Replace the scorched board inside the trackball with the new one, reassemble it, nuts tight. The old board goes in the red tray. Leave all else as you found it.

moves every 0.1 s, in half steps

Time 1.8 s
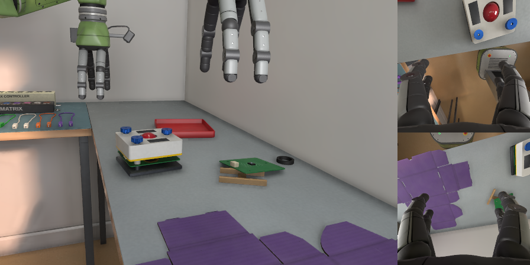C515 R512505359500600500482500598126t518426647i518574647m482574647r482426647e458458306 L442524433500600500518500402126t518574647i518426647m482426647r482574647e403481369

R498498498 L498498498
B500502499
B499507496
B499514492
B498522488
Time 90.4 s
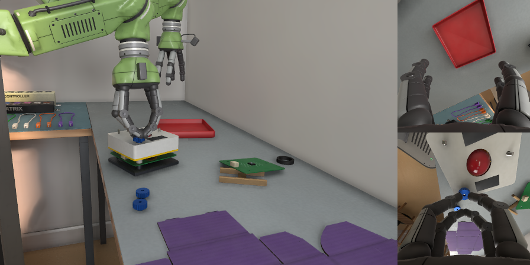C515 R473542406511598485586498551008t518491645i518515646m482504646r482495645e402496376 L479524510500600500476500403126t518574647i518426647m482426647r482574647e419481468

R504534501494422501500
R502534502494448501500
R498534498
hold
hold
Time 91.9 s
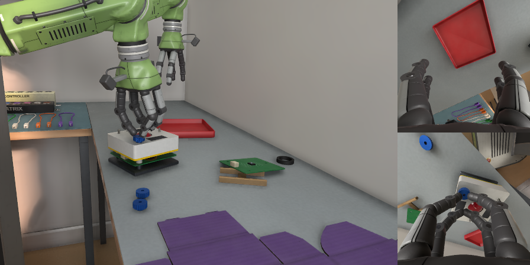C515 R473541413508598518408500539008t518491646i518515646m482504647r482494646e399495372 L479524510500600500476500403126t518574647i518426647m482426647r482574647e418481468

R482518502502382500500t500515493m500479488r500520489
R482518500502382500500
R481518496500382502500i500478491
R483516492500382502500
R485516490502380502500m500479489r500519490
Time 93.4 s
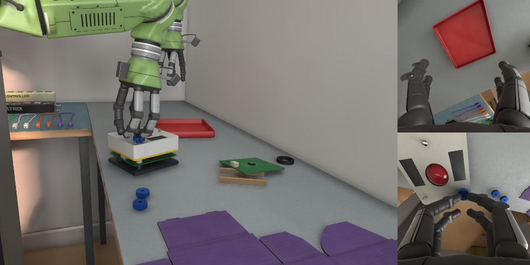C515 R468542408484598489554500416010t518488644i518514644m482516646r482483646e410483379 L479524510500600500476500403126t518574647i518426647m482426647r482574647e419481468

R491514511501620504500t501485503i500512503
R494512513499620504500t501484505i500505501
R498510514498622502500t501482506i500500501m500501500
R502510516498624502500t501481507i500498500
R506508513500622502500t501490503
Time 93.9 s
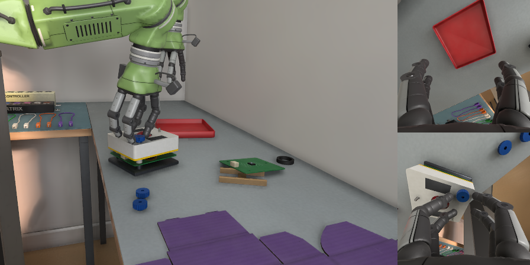C515 R468544412483598510448500414036t519471648i518523647m482522647r482478646e408490376 L480524510500600500476500403126t518574647i518426647m482426647r482574647e418481468

R509500509500620500500t500504500
R509500505500622500500t500507499
R510500503500622500500t500508499
R512500498500622500500t500506499
R512500496500622500500t500503499
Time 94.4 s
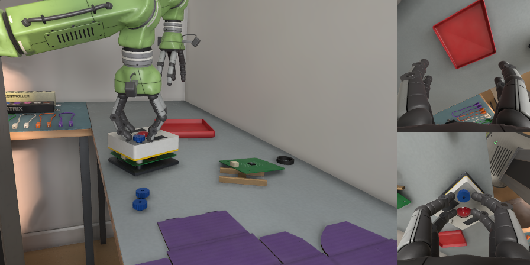C515 R472544414502598520400500507029t519478647i518523647m482522647r482478646e400495372 L480524510500600500476500403126t518574647i518426647m482426647r482574647e418481468

R511500494502622500500
R511500491502620500500t500499500
R509500489500622500500t500503500i500497500m500497500r500502500
R506498487500622500500t500505500i500495500m500495500r500504500
R502498486500620500500t500505500i500495500m500495500
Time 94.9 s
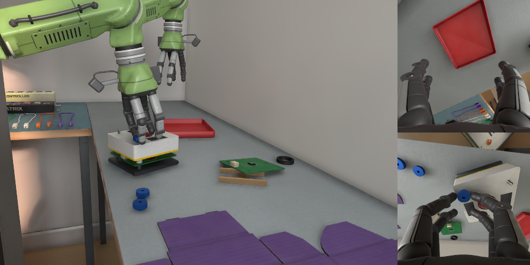C515 R475544411519598508463500593023t519481647i518520647m482520647r482480646e396496371 L480524510500600500476500403126t518574647i518426647m482426647r482574647e419481468

R500500484500620500500i500495500m500495500r500504501
R496500484500622500500t500500499i500500499m500495500r500504501
R492500485500622500500i500500499m500495500r500505500
R490500487500620500500m500495500r500506500
R489500489500620500500m500495500r500506500
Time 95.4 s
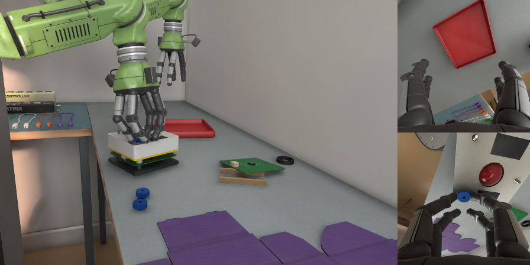C515 R474544407515598486566500575023t519481646i518520647m482512647r482486647e400496375 L480524510500600500476500403126t518574647i518426647m482426647r482574647e419481468

R487500492500620500500t500499500m500495500r500506500
R485498494500620500500m500495500r500506500
R485498496500612500500m500495499r500506499
R488500500500572500500t500505499i500493498m500494497r500506497
R496500499500520500500t500511497i500485495m500487493r500513493
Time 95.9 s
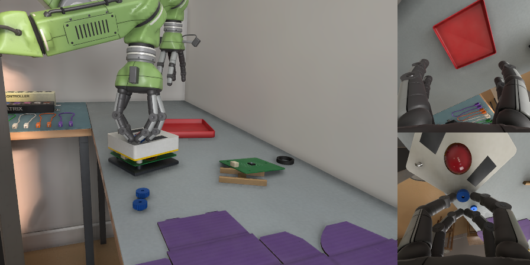C515 R471544406498598479599500488022t519481646i518519646m482506646r482493647e407494379 L480524510500600500476500403126t518574647i518426647m482426647r482574647e418481468

R504500498500454500500t500515495i500480493m500481490r500518490
R508500499500406500500i500482493
R510500503500384500500i500482493r500518491
R511500505500378500500
R509500509500378500500
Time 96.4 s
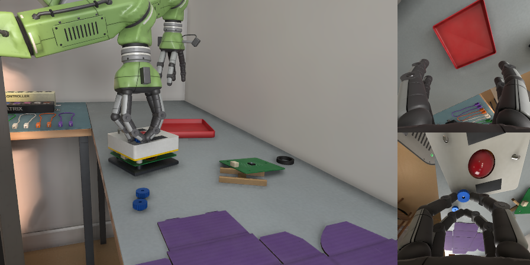C515 R474544406512598483579501561019t519483646i518517646m482505645r482494646e402496376 L480524510500600500476500403126t518574647i518426647m482426647r482574647e418481468

R507500509502380500500
R504500512502380500500
R500500512500380498500
R498500512500380498500
R496500513500380500500
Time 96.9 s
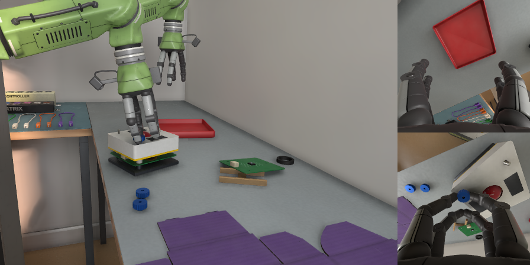C515 R475544411520598504482500598019t519483646i518517646m482505645r482494646e396496372 L480524510500600500476500403126t518574647i518426647m482426647r482574647e419481468

R491500511500378500500
R489500509500378500500
R487500508500380500500
R484500504500380500500
R484500502502378500500
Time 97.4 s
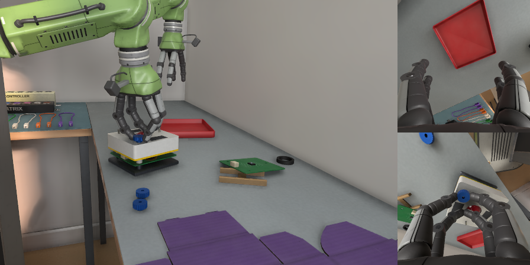C515 R472544414505598520404500527019t519483646i518517646m482505645r482494646e399495372 L480524510500600500476500403126t518574647i518426647m482426647r482574647e418481468

R484500498502378500500
R483500494500380500500
R485502492500380500500
R487502490500378500500
R488500487500378500500
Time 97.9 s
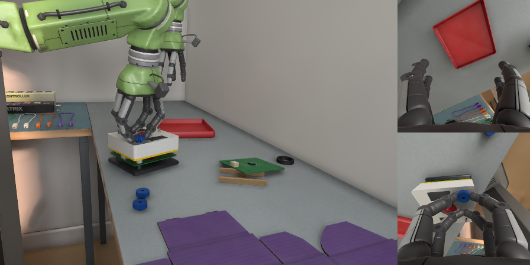C515 R468544413484598514432500426018t519483646i518517646m482505645r482494646e407491375 L480524510500600500476500403126t518574647i518426647m482426647r482574647e418481468

R492500485500378498500
R494500485500378500500
R498500484500380500500
R502500484500380500500t500510496i500486494m500487493r500514493
R504500485500378500500t500503499i500495499m500495498r500505498
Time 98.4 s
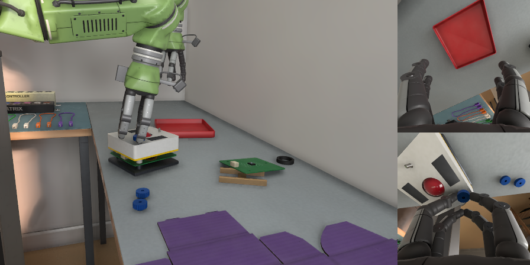C515 R467544408481598492535500406019t519483646i518517646m482505645r482494646e410484379 L480524510500600500476500403126t518574647i518426647m482426647r482574647e419481468

R506498487500386500500t500499500i500501500m500501500r500499500
R505498491500428500500t500499500i500501500m500501500r500499500
R501500496500472500500t500498500i500501500m500501500r500498500
Rt500498500i500502500m500502500r500498500
Rt500495500i500506500m500507500r500493500
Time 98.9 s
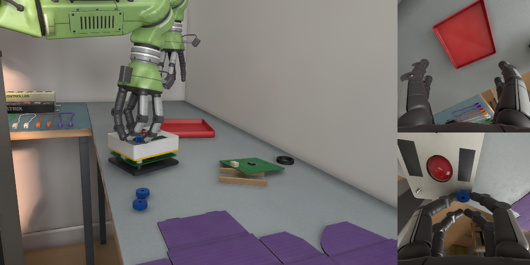C515 R469544406487598483579500439024t519479647i518520646m482508646r482492646e409482379 L480524510500600500476500403126t518574647i518426647m482426647r482574647e419481468

Rt500495500m500513500r500487500
R494498501500522500500t500497500i500503500m500512500
R491498505500568500500t500501500i500499500
R491498509502606500500t500503500i500497500
R494498513500620500500i500498500
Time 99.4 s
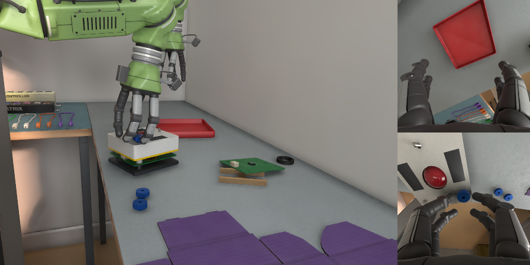C515 R468544408481598490546500411030t519477647i518523646m482521646r482479646e410483379 L480524510500600500476500403126t518574647i518426647m482426647r482574647e419481468

R496498515500620500500r500499500e497514490
R498500512500620500500e488516485
R500500512500620500500
R502498512500622500500
R506498511500622500500m500501500
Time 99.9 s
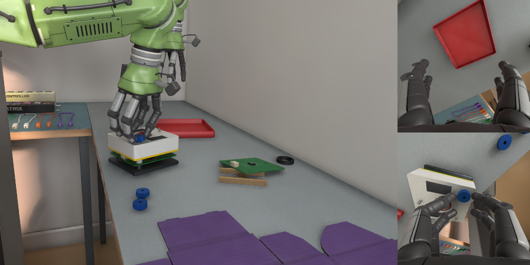C515 R468544413483598512441500419028t519478647i518522646m482521646r482478646e407489375 L480524510500600500476500403126t518574647i518426647m482426647r482574647e419482468

R509500509500620500500
R511500507500620500500
R512500502500622500500
R512500498500622500500
R511498494500622500500
